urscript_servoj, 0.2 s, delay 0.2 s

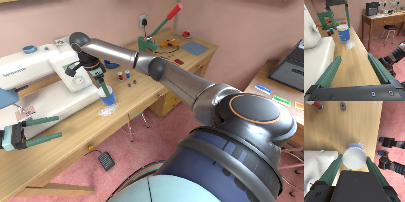R joints 74 20 -60 66 67 -107 133, 544 -156 870, -3 -1 -100, -100 7 3, 68. L joints 76 31 -100 51 -16 73 -106, 524 83 843, -16 -92 -36, -99 17 0, 80. Torso joints 269. Camera 95 -52 1283, 45 -43 -78, -69 -72 0
servoj([1.2978, 0.3450, -1.0438, 1.1597, 1.1612, -1.8736, 2.3300]) # right
rq_move(37) # right
servoj([1.3215, 0.5418, -1.7392, 0.8844, -0.2735, 1.2776, -1.8557]) # left
rq_move(0) # left
set_torso([0.269])

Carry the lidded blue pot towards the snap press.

servoj([1.4013, 0.3154, -1.1066, 0.7159, 1.1623, -1.7396, 1.9252]) # right
rq_move(69) # right
servoj([1.3211, 0.5416, -1.7391, 0.8827, -0.2733, 1.2787, -1.8566]) # left
